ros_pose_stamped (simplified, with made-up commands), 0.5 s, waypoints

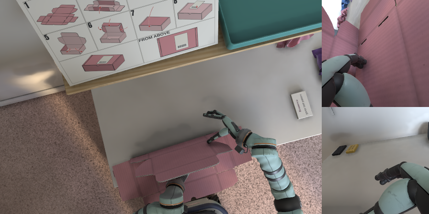R 631 -118 99, 4 84 -55, 98 -14 -14, 81, tips 16 -8 104, 18 88 105, 3 90 105. L 514 14 -2, 22 16 -96, -60 80 -1, 81, tips 16 31 89, 16 -110 90, 3 -111 91. Base. Camera 647 51 1184, 9 -2 -100, -25 -97 0
right_pose: {position: {x: 0.6313, y: -0.1177, z: 0.0988}, orientation: {x: -0.688, y: -0.549, z: -0.315, w: 0.356}}
right_gripper: {position: 0.0806}
right_thumb: {thumb_x: 0.0160, thumb_y: -0.0080, thumb_z: 0.1038}
right_index: {index_x: 0.0176, index_y: 0.0877, index_z: 0.1047}
right_middle: {middle_x: 0.0033, middle_y: 0.0897, middle_z: 0.1052}
left_pose: {position: {x: 0.5137, y: 0.0140, z: -0.0019}, orientation: {x: -0.311, y: 0.940, z: 0.039, w: 0.132}}
left_gripper: {position: 0.0806}
left_thumb: {thumb_x: 0.0162, thumb_y: 0.0313, thumb_z: 0.0890}
left_index: {index_x: 0.0160, index_y: -0.1098, index_z: 0.0898}
left_middle: {middle_x: 0.0033, middle_y: -0.1109, middle_z: 0.0909}
base: {forward: 0.0000, left: 0.0000, turn_left: 0.000}

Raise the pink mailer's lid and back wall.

right_pose: {position: {x: 0.5826, y: -0.1176, z: 0.0777}, orientation: {x: -0.686, y: -0.550, z: -0.311, w: 0.360}}
right_thumb: {thumb_x: 0.0154, thumb_y: -0.0159, thumb_z: 0.1012}
right_index: {index_x: 0.0176, index_y: 0.0891, index_z: 0.1039}
right_middle: {middle_x: 0.0033, middle_y: 0.0898, middle_z: 0.1059}
left_pose: {position: {x: 0.5133, y: 0.0149, z: -0.0090}, orientation: {x: -0.311, y: 0.940, z: 0.047, w: 0.130}}
left_thumb: {thumb_x: 0.0153, thumb_y: 0.0292, thumb_z: 0.0910}
left_index: {index_x: 0.0221, index_y: -0.1057, index_z: 0.0930}
left_middle: {middle_x: 0.0040, middle_y: -0.1099, middle_z: 0.0911}
base: {forward: 0.0000, left: -0.0001, turn_left: 0.000}
